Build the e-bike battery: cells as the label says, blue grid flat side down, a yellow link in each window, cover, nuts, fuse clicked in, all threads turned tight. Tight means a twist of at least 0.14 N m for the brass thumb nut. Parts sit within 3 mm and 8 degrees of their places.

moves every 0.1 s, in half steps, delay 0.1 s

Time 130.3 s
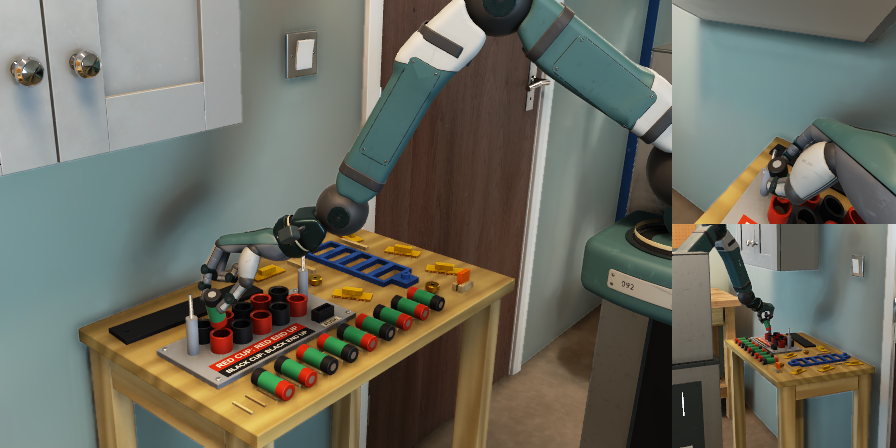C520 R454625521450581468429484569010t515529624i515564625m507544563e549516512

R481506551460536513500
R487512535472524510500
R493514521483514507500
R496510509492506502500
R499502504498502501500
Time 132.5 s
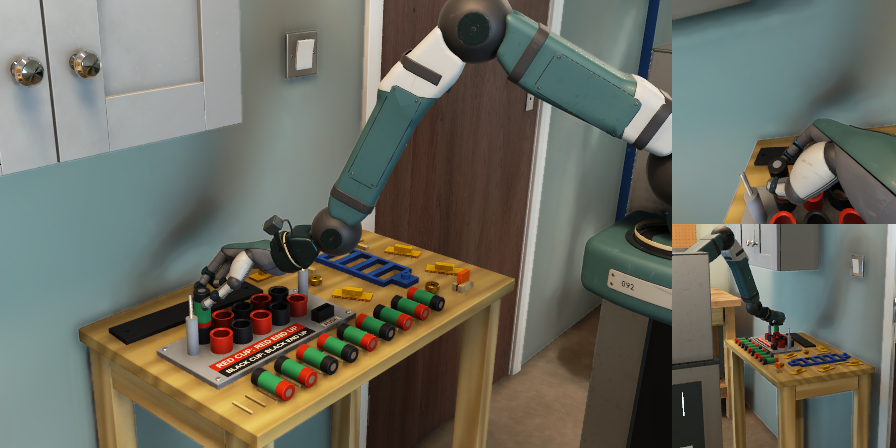C520 R449631530433564461449499586010t515529624i515564625m507544563e544524516

R500524500
R500520500
R500510500
hold
hold
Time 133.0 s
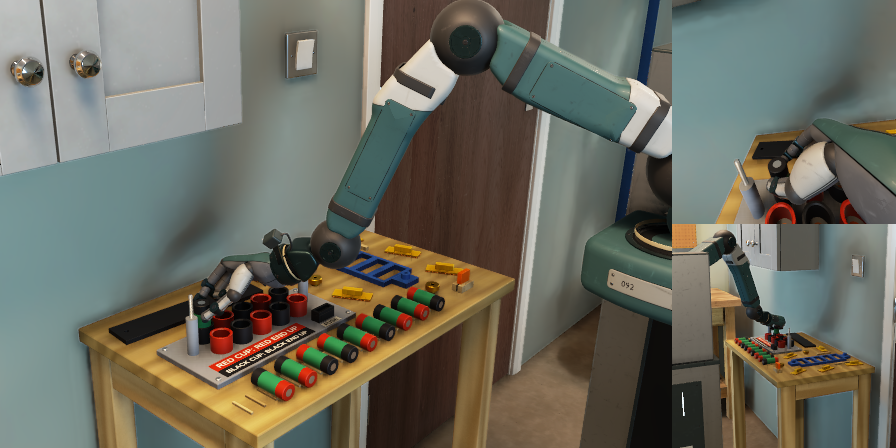C520 R449635529433563461449499586010t515530624i515565625m507544563e542528516

Rt500507498i501492498
Rt500499500i500499500
Rt500498500i500502500
Rt500496500i500504500
Ri500504500
hold
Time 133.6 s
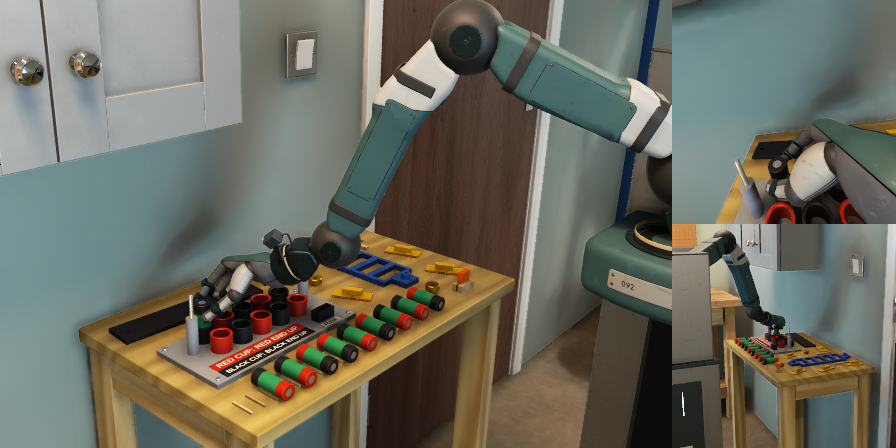C520 R449635529433564461449499586016t514526624i515569625m507544563e542528516

Rt500498500i500501500m500499503
Rm500500506
R500488500m500500506
R500468500t501500500m500500506
R500446500506496498500m500500502
R499432498517490495500m500500502
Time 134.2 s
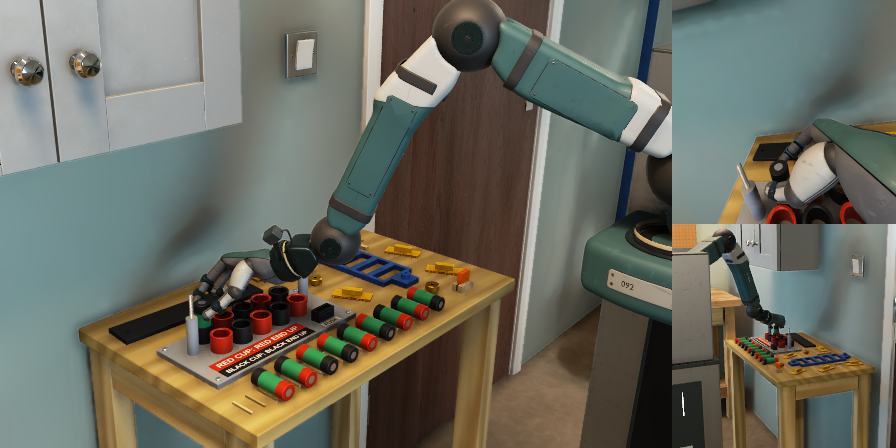C520 R449631529433564461449499586017t515524624i515570625m507543570e545523515

R504430491532480489500t500499500i500501500m500500502
R514440477545468483500
R526458461553460481500m500500502
R534476451555454480500m499500502
R538490443557452480500
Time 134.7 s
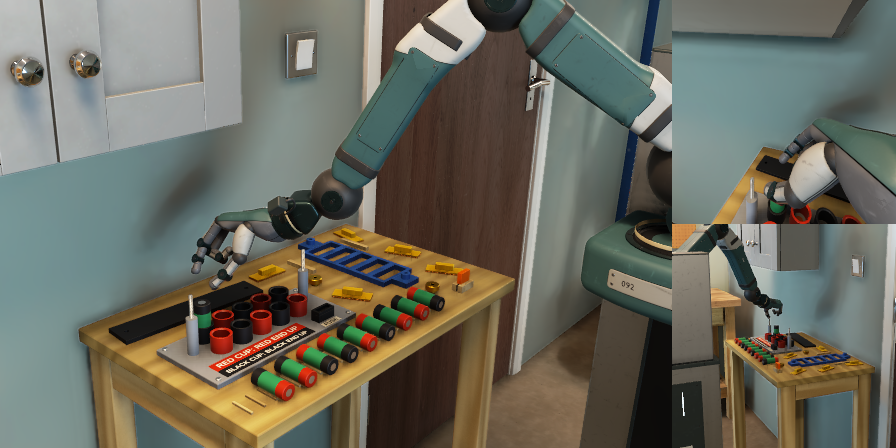C520 R454618525451583473428479566019t515523624i515571626m507543573e553510511

R539496441555450480500
R541498440555450482500
R543500440554448485500
R543500440554446487500
R542500442552446487500
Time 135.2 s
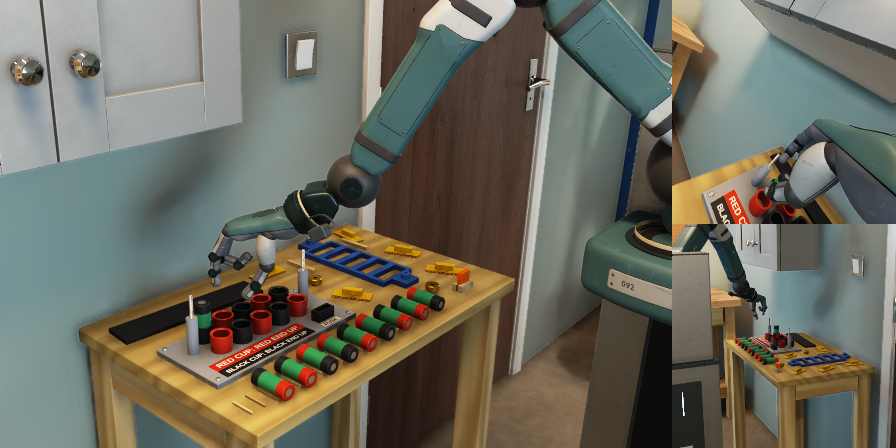C520 R465617511471596501405472515019t515523624i515571626m506543574e559503504

R542500442552446487500
R544502442551444490500
R544504442552444491500
R542510444550442492500
R538528452548446493500
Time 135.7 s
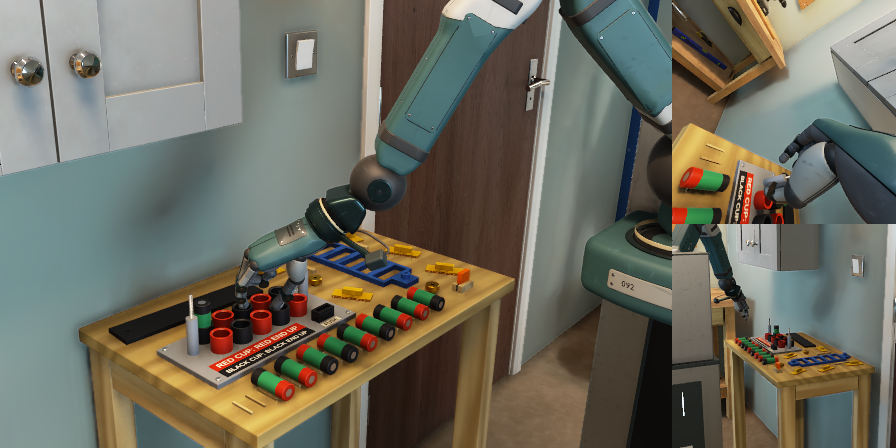C520 R476618498472590532411487457019t515523624i515571626m506543574e564498497

R530554460542452494500
R521578473532462495500
R511590487524474497500
R503580495514484498500
R501558498508490500500
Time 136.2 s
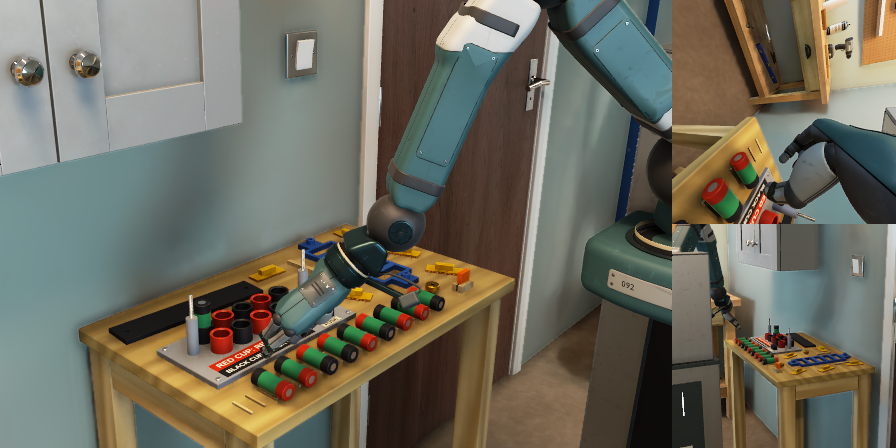C520 R482634492462580547431509428019t515523624i515571626m506543574e554508493

R501530498
R499512498502498499500
hold
R500500500
hold
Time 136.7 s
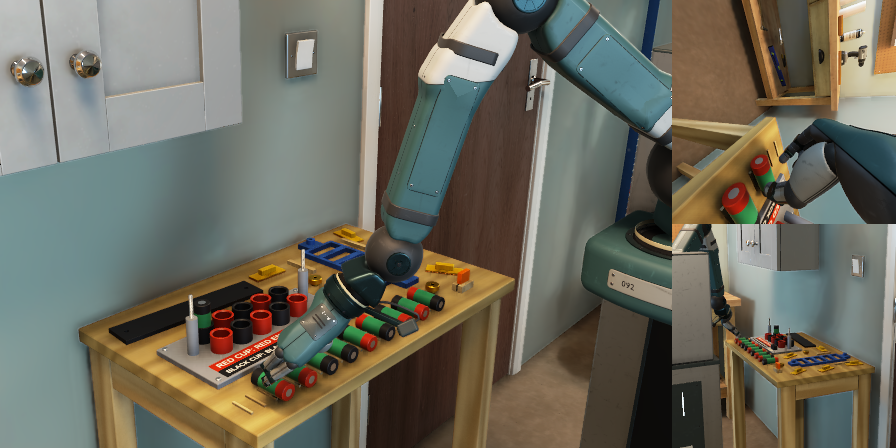C520 R482640492461578548433511427019t515523624i515571626m506543574e551511492

hold
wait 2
R501516502
R502534501
R502538501
R500526500t500505500i500494500
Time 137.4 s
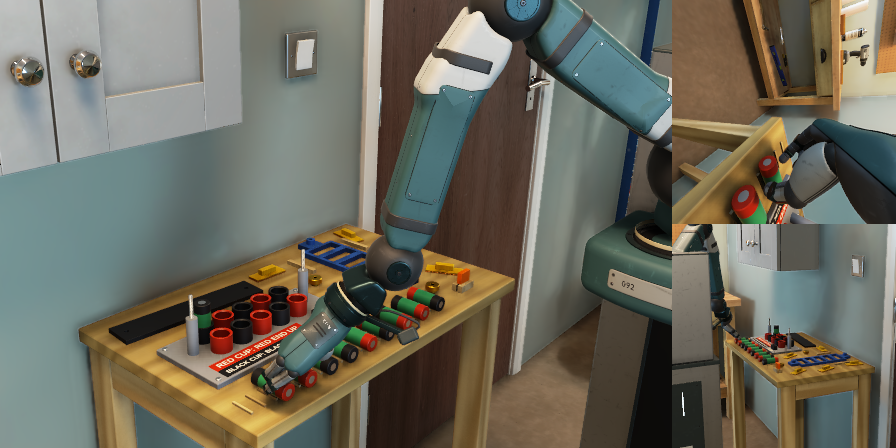C520 R482644492461578548433511427019t515523624i515571626m506543574e549513492

R500514500
Ri500494500
Rt500504500i500494500
Rt500499500i500496500
Rt501505499i501494498m500501500
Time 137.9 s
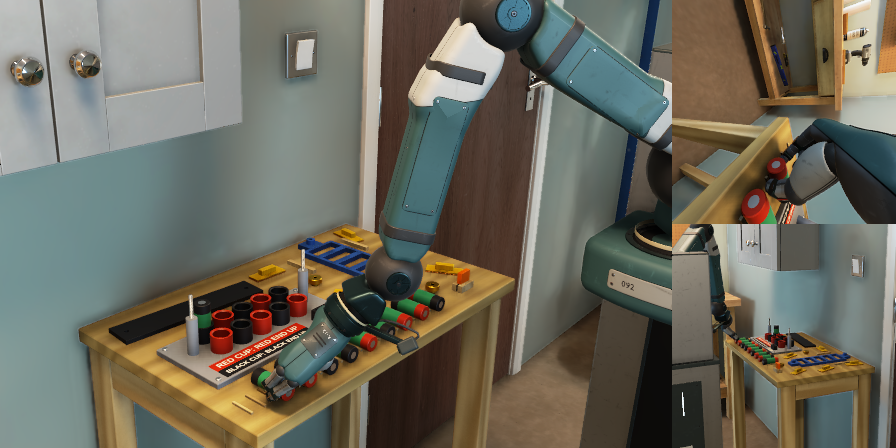C520 R482647492461578548433511427012t515527625i515565626m506543574e547516492

Rt501511497i502489496m500500497
Rt501516495i502487495
R500496500t501515496m500500497
R498478501498502501500t501515496i502487496m500500497
R497460503494508502500m500500497
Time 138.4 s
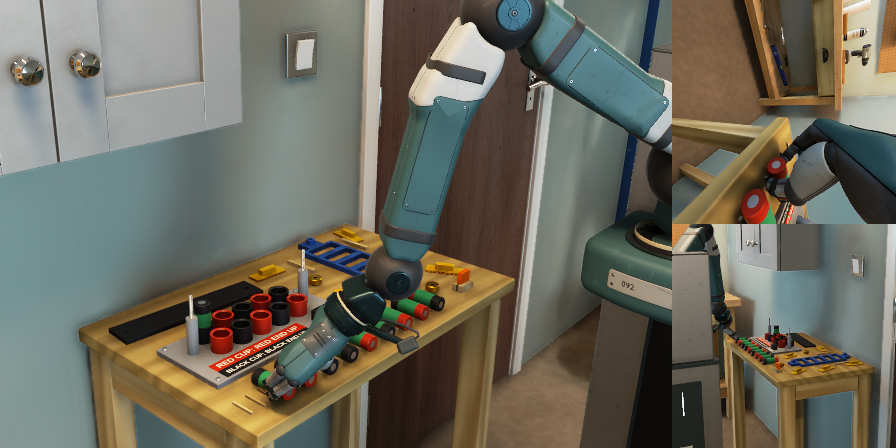C520 R482645492461579548433511427010t515528624i516564625m506544570e548515492

R491452513480522502500m500500497
R483454521468538503500
R477456527457546504500m500500497
R475458530454550505500
R478462531452552506500m501500497
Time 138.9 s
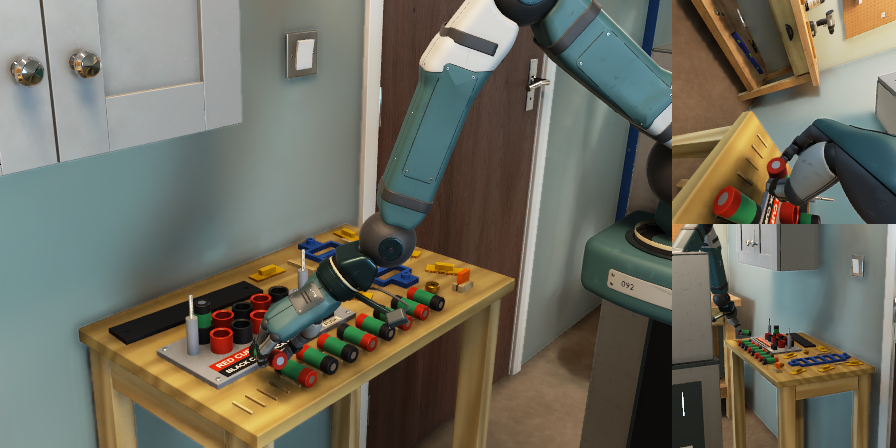C520 R478634497472590534413491452010t515528624i516564625m506544566e554508496

R476464534452552507500
R477470536450552508500m500501498
R476474538450552508500
R476480538451550510500
R476484540451550510500
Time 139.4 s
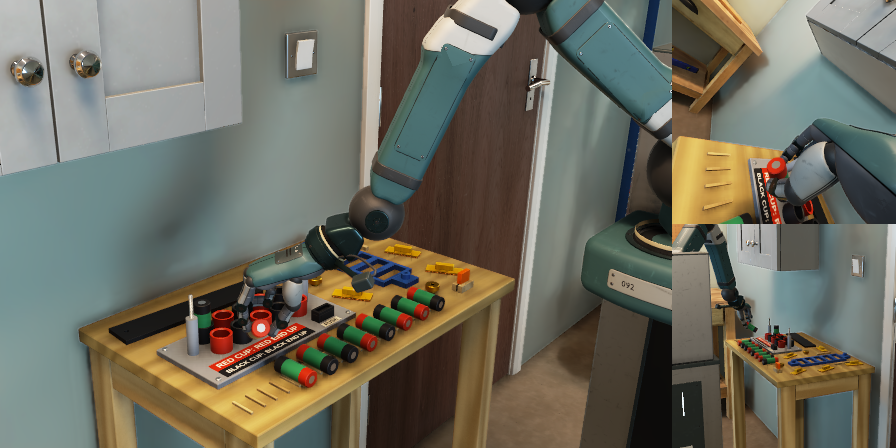C520 R472627504474597504404474504011t515528624i516564625m506544563e556506502

R474488541449550512500
R475492543449548512500
R475496543448548513500
R475500543448546515500
R475500543449546517500
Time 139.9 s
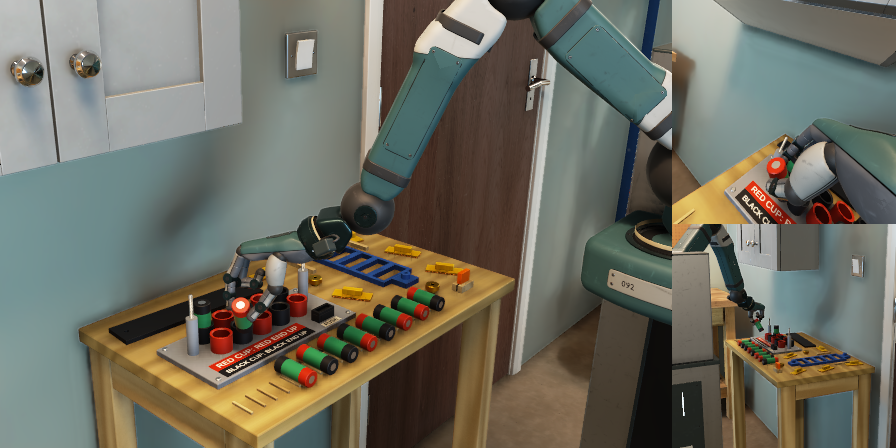C520 R465625513459588475419478555011t515528624i516564625m506544563e553509507

R475500543447544517500
R476502540449542517500
R481508535454536515500
R487512527468524511500
R492516517481514505500
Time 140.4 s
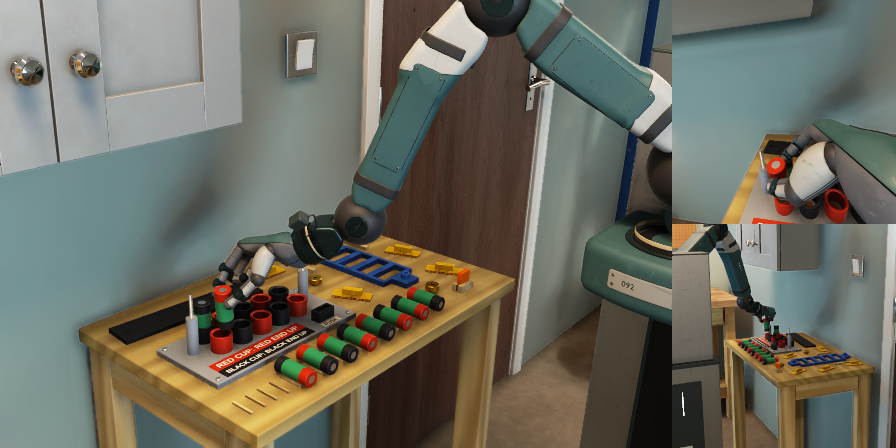C520 R458626522437567460444498583011t515528624i516564625m506544563e549515512

R496510507492506502500
R499504502498502501500
hold
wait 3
Rt502515496i501487496m500501499
hold
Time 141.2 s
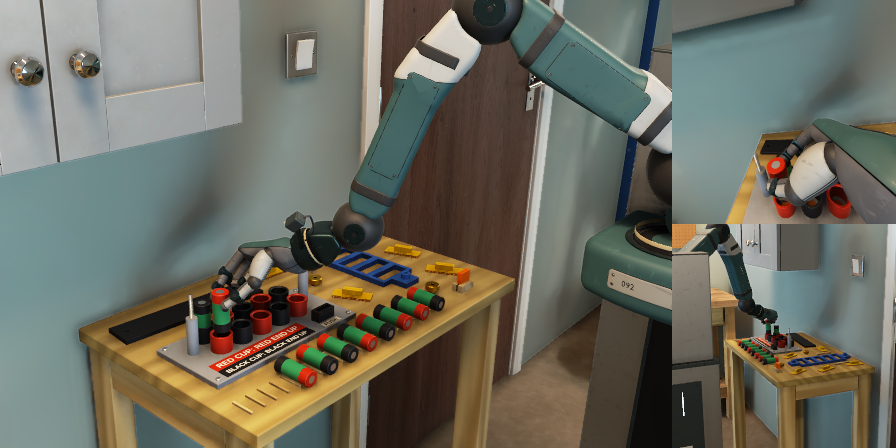C520 R458627523436565459446500584011t515528624i516564625m506545563e548517512

hold
R500504500496502501500
R500510500492504502500
R500518500
R500522500
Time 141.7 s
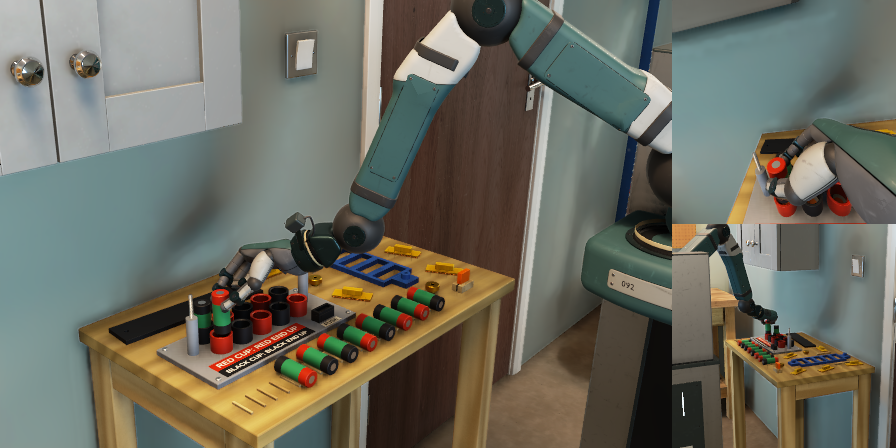C520 R458628523434563458448502585011t515528624i515564625m506545562e547519513

R500524500
R500526500
R500524500500500500500
R500520500
hold
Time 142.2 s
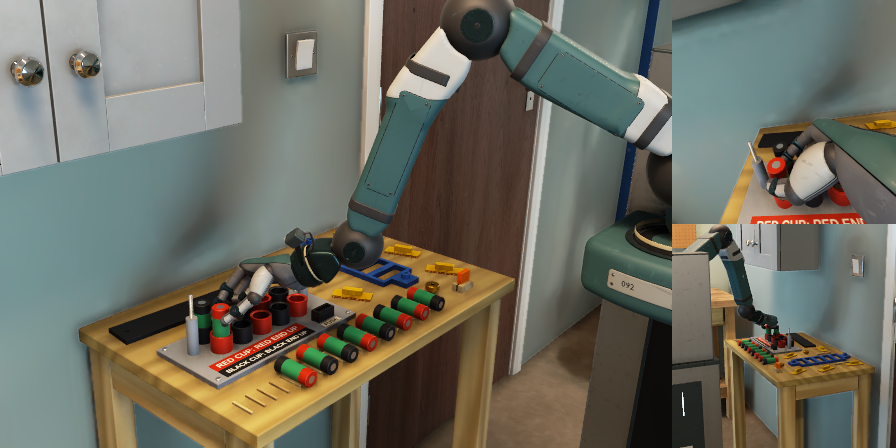C520 R457634523434563458448502585011t515528624i515564625m506545562e544523513

hold
hold
R500500500t501507498i501493498
Rt501500500i500499500
Rt500498500i500502500
Rt500496500i500504500
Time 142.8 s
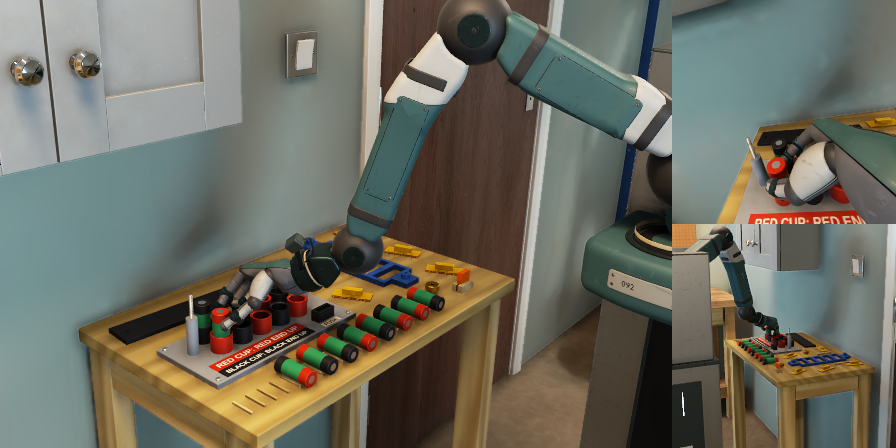C520 R458635523434563458448502585013t515527624i515565625m506545562e544524513

hold
Rt500498500
Ri500502500m500499505
Rm500498507
R500488500m500498507
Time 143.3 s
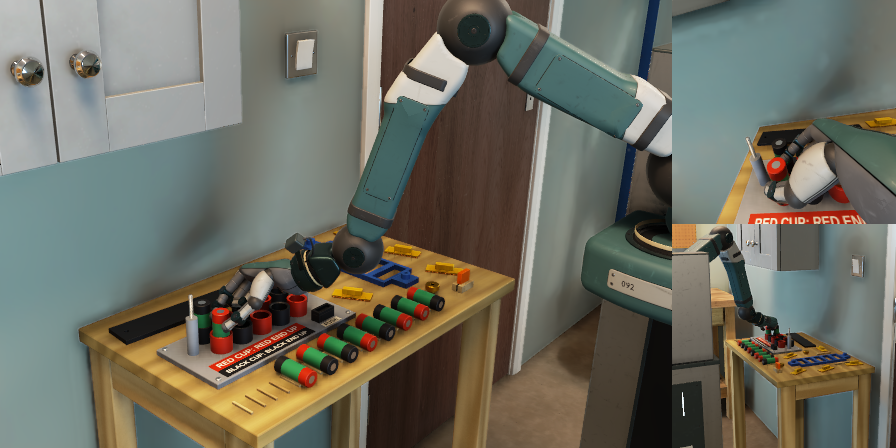C520 R458635523434563458448502585018t515524624i515569625m506545565e544524513

R500468500m500500506
R500446500508496498500m500500505
R500430500519488495500m500500502
R505430495535478490500t500499500i500501500m500500502
R515442485548468486500
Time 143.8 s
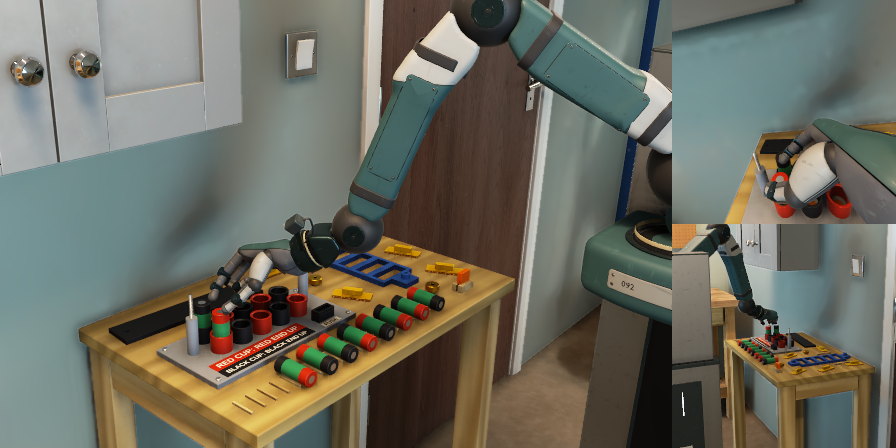C520 R458624523438568461443496582018t515524624i515570625m506543573e551513512

R526458474556460484500
R534476467560456485500
R538490466560454485500
R540496464560452485500
R539498462560450485500
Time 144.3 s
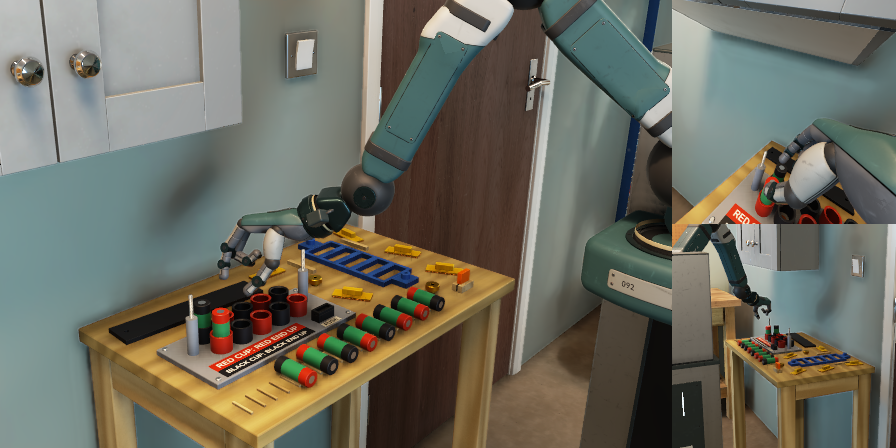C520 R465617518458588480419473552019t515523624i515571625m506543574e558505508

R541500463561450487500
R543500463559450487500
R543500463557450490500
R543502463557448490500
R541502463557448490500
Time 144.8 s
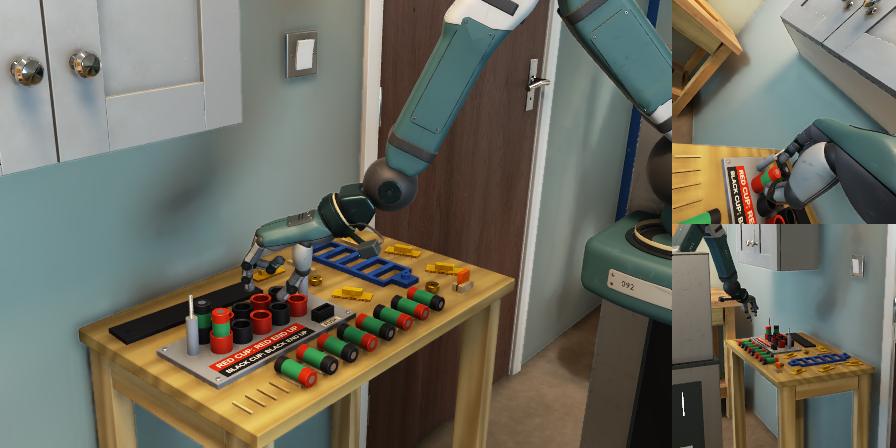C520 R478617509470594517405471490019t515523624i515571625m506543574e565498502

R541506463556448492500
R544512465557448494500
R541530469555450495500
R533554476548454494500
R520576484538464495500
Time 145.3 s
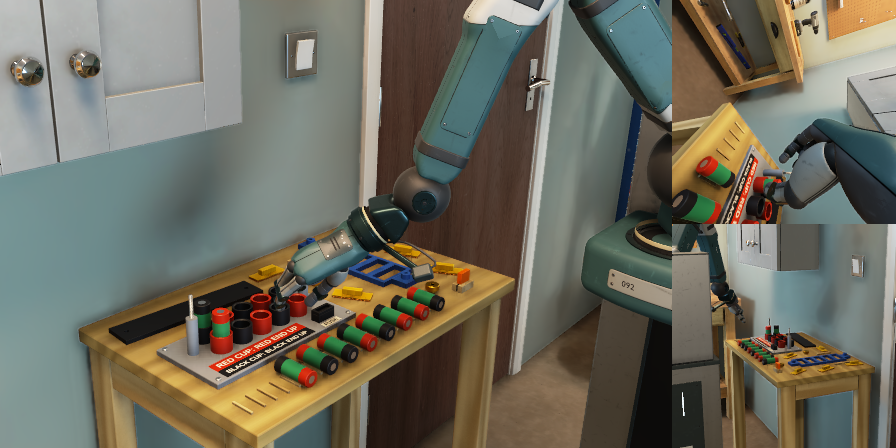C520 R488621502460579546421495440019t515523624i515571625m506543574e564498498

R510590491529474498500
R503582495518484499500
R501558498510490499500
R499530498
R502512499502498499500
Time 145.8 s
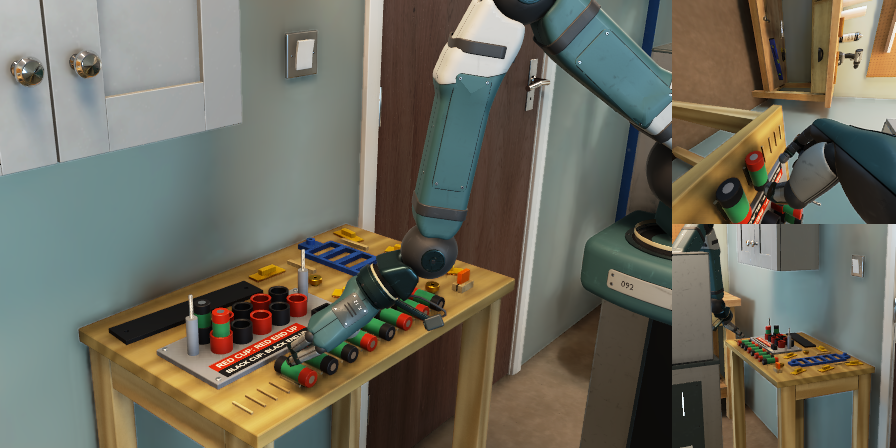C520 R490639501453570553433510427019t515523624i515571625m506543574e551511496

hold
R500500500
hold
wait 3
R500518500
R500534500
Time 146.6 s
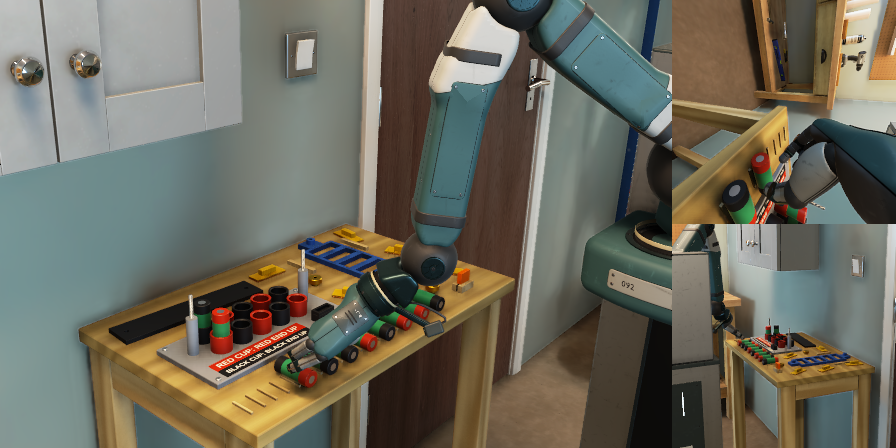C520 R490641501453570553433510426019t515523624i515571625m506543574e550512496

R500538500
R500528500t500505500i500496500
hold
Ri500496500
R500500500t500504500i500496500
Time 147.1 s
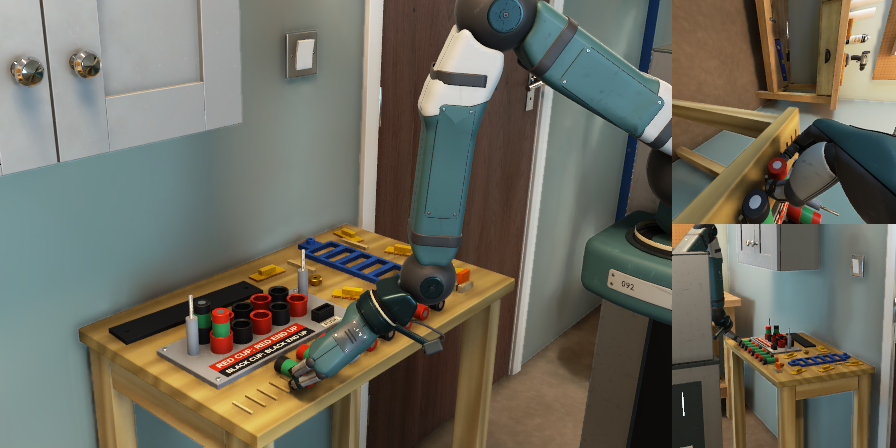C520 R490647501453570553433511426014t515527624i515567625m506543574e546517496

Rt500499500i500496500
Ri500495500
Rt500504499i500497499
Rt501511498i501493498m500500498
Rt502517496i502489496m500500497
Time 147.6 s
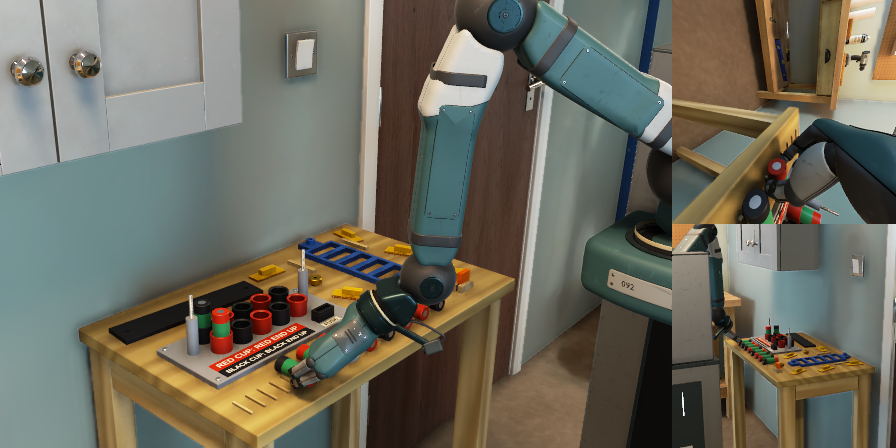C520 R490647501453570553433511426011t515527624i515565625m506543573e546517496

Rt501515496i502488496m500500497
R500496500t501515496i502487496m500500497
R498478501498502501500m500500497
R495460504494506500500m500500497
R487452514479520500500m500500497
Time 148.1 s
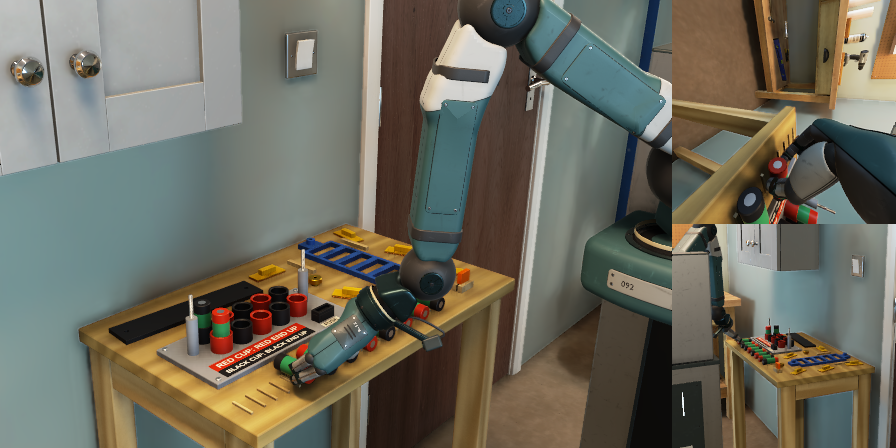C520 R489643501454571553432509428010t515529624i516564625m507544568e549514496

R478452525465536502500
R470456532455546502500m500500497
R467458537451550504500
R467460537449552504500
R467462538448552507500m500501498
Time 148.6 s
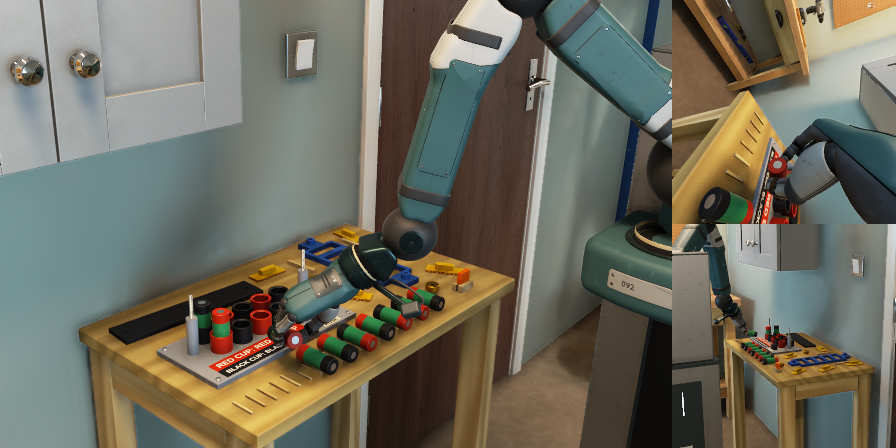C520 R483632508470588536409485460010t515529624i516564625m507544565e555506502

R466466541450552506500
R466472543450550506500
R465478545448550509500
R466484547449550510500
R464488550449550510500
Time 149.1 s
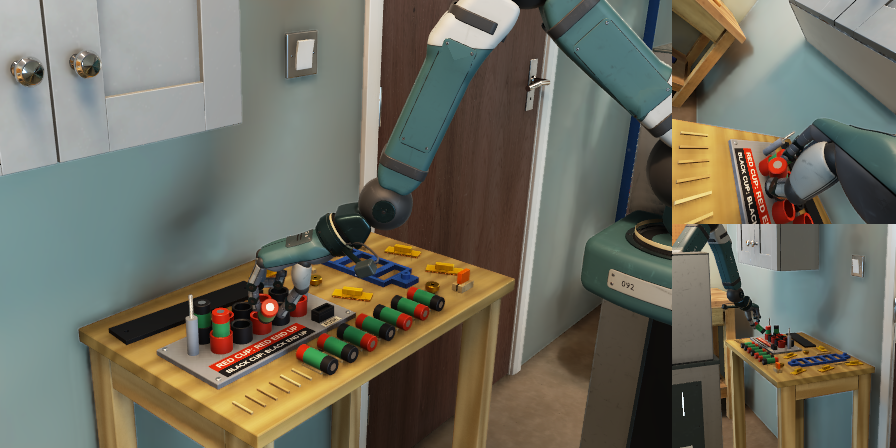C520 R474626518473596506405472514010t515529624i516564625m507545563e557505508

R462494550449550512500
R462498550448550513500
R463498552448550515500
R463498552448548515500
R465498552448548515500
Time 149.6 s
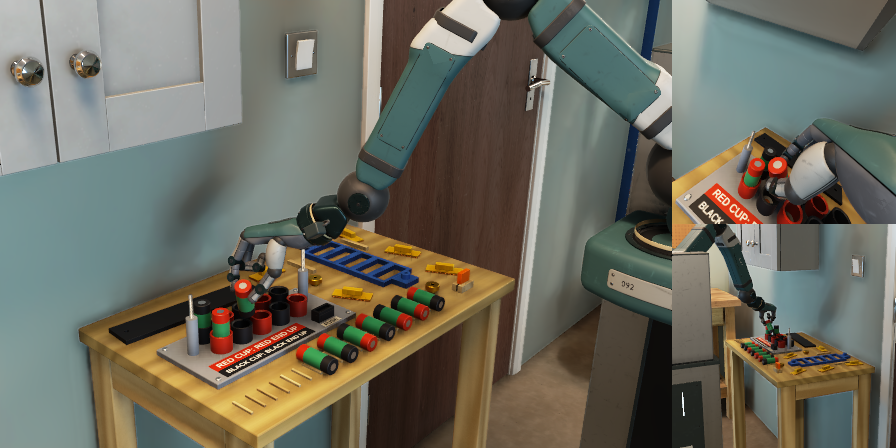C520 R464625529458588477426481564010t515529624i516564625m507545563e554510514

R468502547452544516500
R472506541458538514500
R480512531470526511500
R489514520483516507500
R496510509492508502500
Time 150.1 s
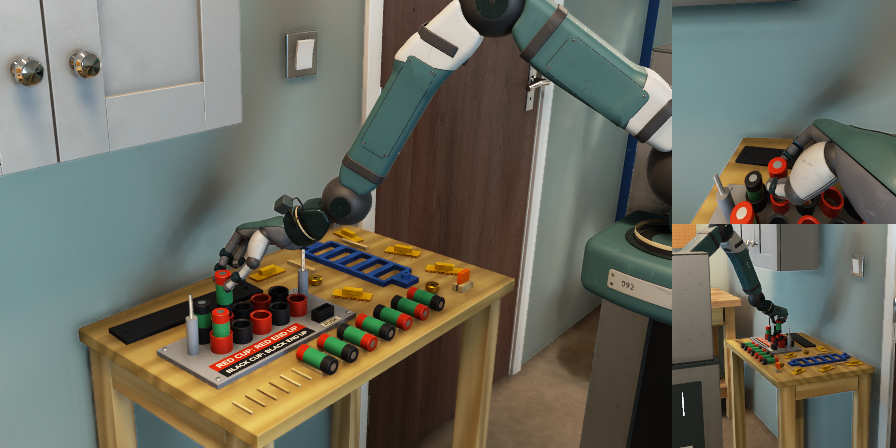C520 R457626537441573465449499586010t515529624i516564625m507545563e550516518

hold
hold
hold
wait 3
R499504498499502502500
R499512498497502503500
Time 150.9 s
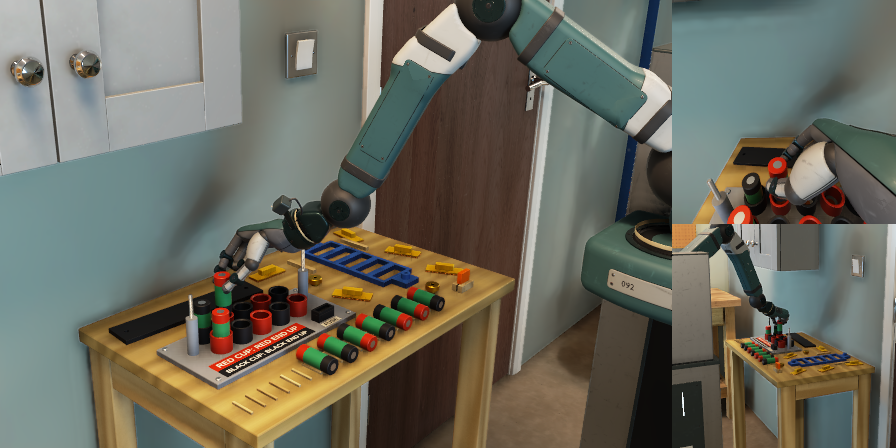C520 R457627538440572465450500587010t515529624i516564625m507545563e550517518

R499518498
R500520500
R500524500
R501526502
R500524500
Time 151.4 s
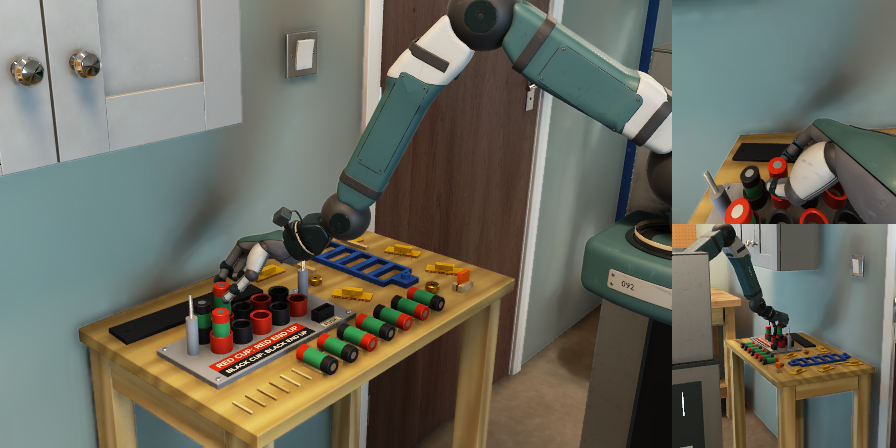C520 R456633538439571465450501587010t515529624i516564625m507545563e547521519

R500518500
R500510500
hold
hold
hold
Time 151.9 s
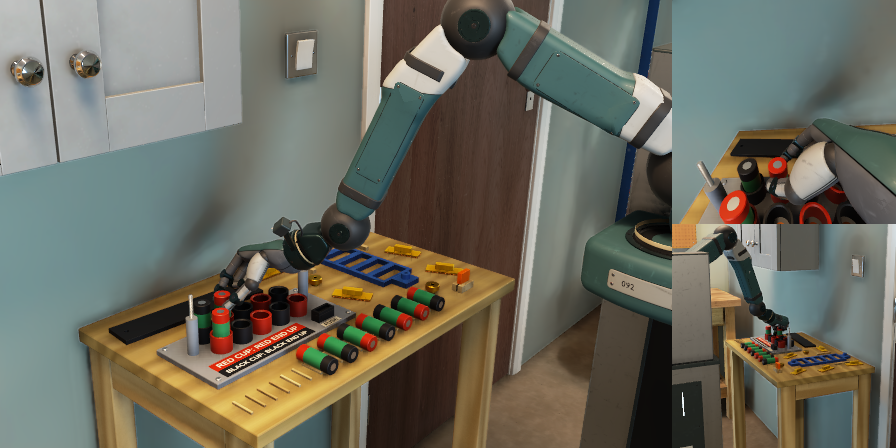C520 R456635538439571465450501587010t515529624i516564625m507545563e546523519

Rt502511497i501490497
Rt500504499i500497499
Rt500499500i500501500
Rt499497500i500503500
Rt500497500
Ri500502500
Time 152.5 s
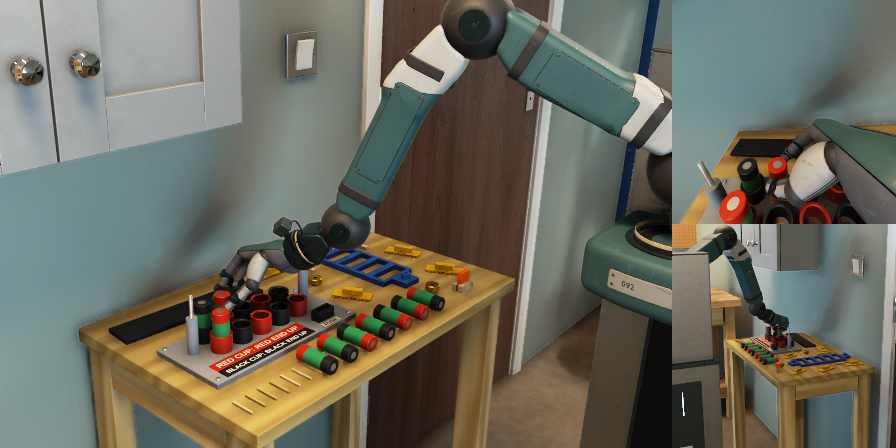C520 R456635538439571465450501587015t515526624i515568625m507545563e546523519

Rt500498500m500499502
Ri500501500m500499506
R500496500i500501500
R500480500t500499500m500500506
R500462500504498499500m500500502
R499454498517486495500m500500502
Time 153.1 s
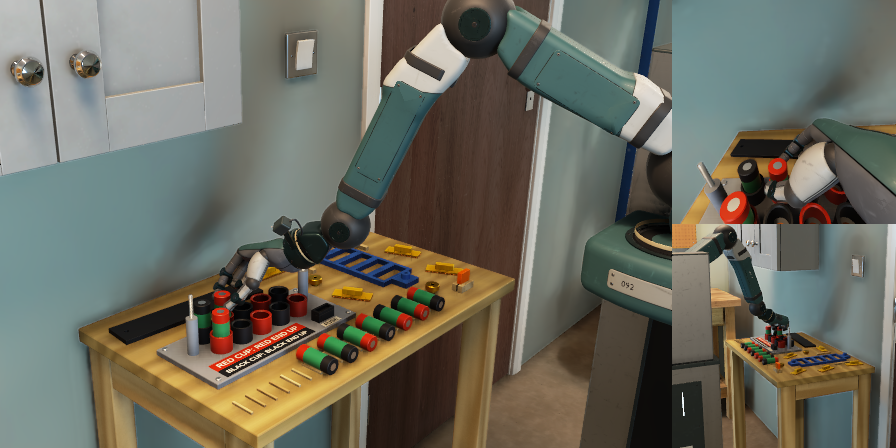C520 R456633538439571465450501587017t515524624i515569625m507543570e547520519

R503458495533474491500t500499500i500501500m500500502
R516472483546464487500
R532484472552458485500t500499500m500500502
R542492465554456485500m500500502
R547496460554454487500
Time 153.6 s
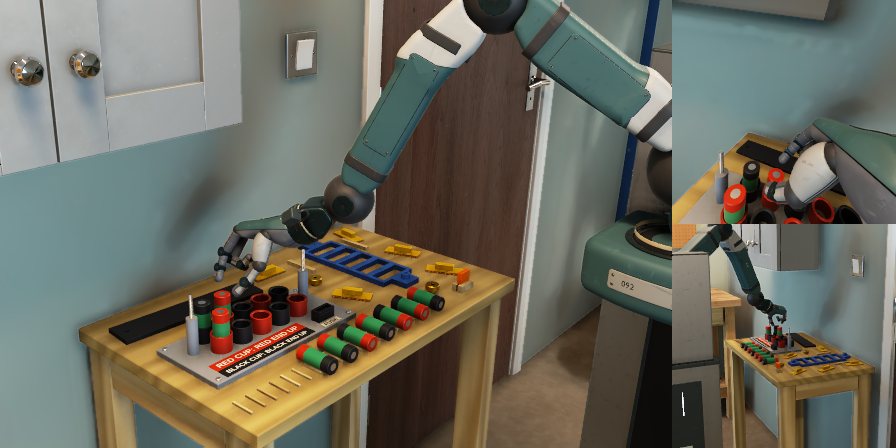C520 R461626534455587479428479566018t515523624i515570625m507543573e553512516

R548498457554454487500
R550498457554454487500
R550500457554454487500
R550502457554452487500
R551502459555452488500
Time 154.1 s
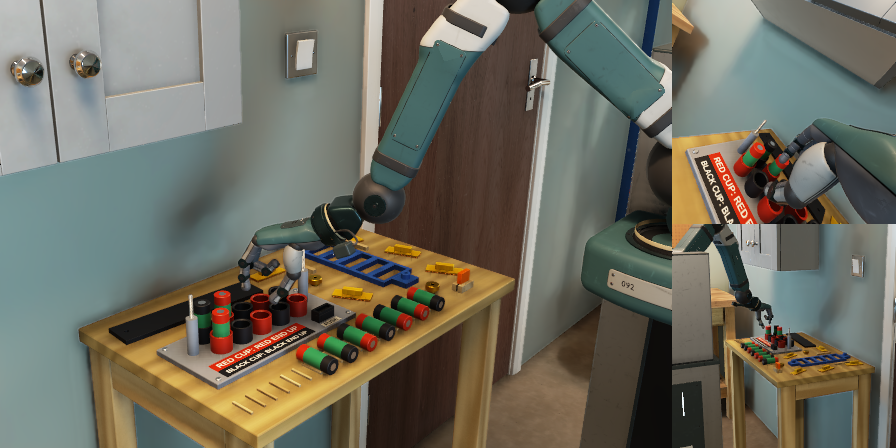C520 R475625525469595509407468518018t515523624i515570625m507543574e558505510

R551502459554452491500
R551502459554452491500
R551502459554452491500
R551504460552452493500
R554508462552452493500
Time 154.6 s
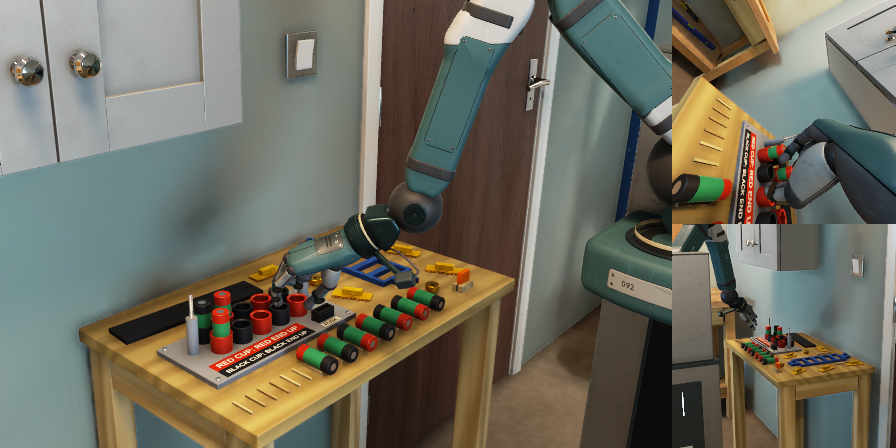C520 R488625516466585540409481464018t515523624i515570625m507543574e561501504

R550520463553452495500
R543534469553454495500
R527554480543464496500
R514564490530474498500
R505556496520484498500
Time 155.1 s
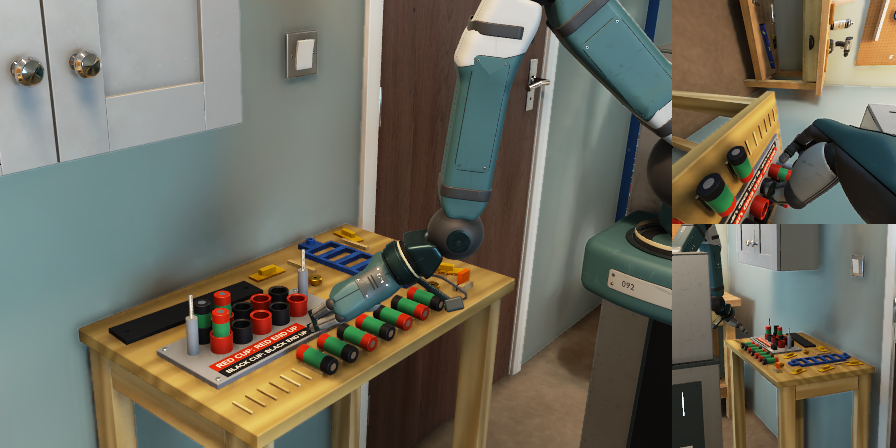C520 R498633510451565557429507430019t515523624i515570625m507543574e554508501

R502538499513490501500
R502518499
hold
hold
hold
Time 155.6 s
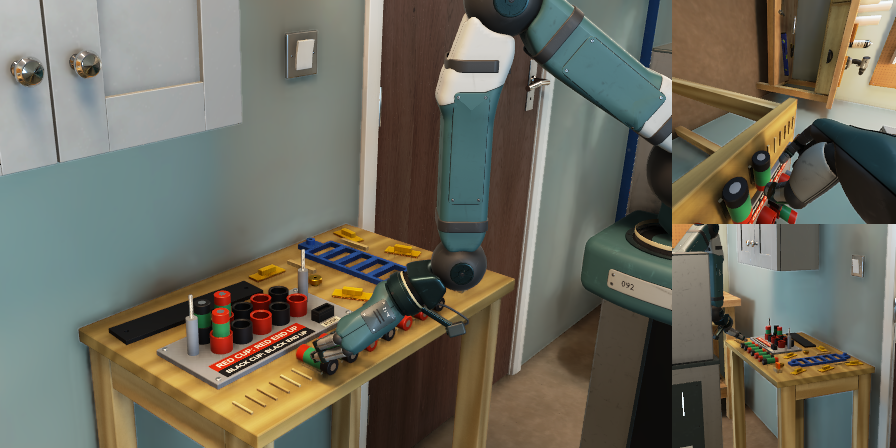C520 R498640509447561559433513427019t515523624i515570625m507543574e549513500

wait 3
R498518501
R498534501501500498500
R500538500
R502528499t500505500i499496500
R502514499
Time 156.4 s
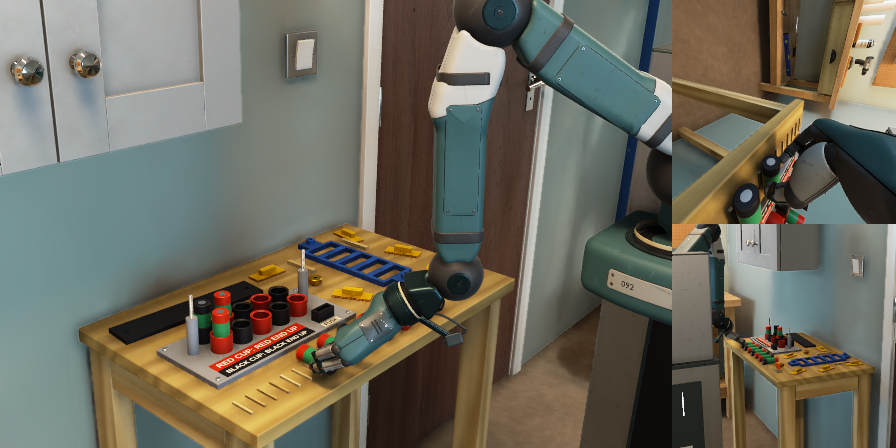C520 R498645510448561559433514427019t515523624i515570625m507543574e546518501

Ri500496500
Rt500504500i500495500
Rt500499500
Rt500501500i500499500
Rt501506499i501495499m500500499
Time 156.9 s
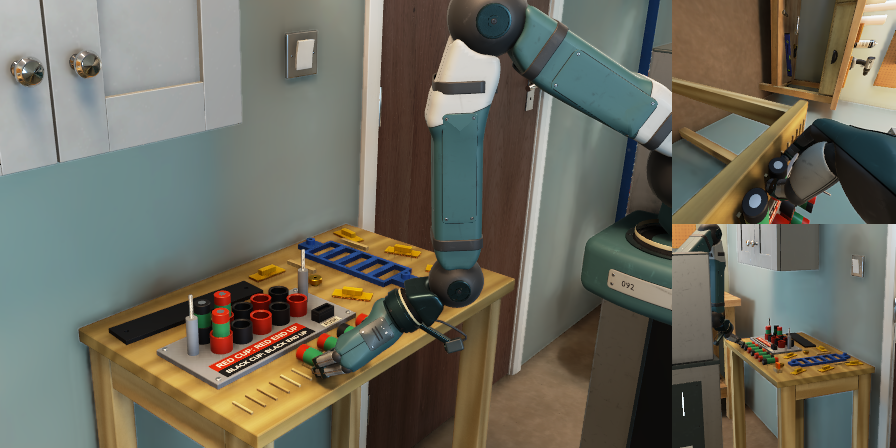C520 R498647509448561559433514427013t515526625i515565626m507543574e545519501

Rt501513497i502490497m500500497
R500498500t501515496i502487496
R498480501498502501500m500500497
R496462501494506502500t501515496i502486496m500500497
R488450508479518500500m500500497
R477450515463532500500m500500497
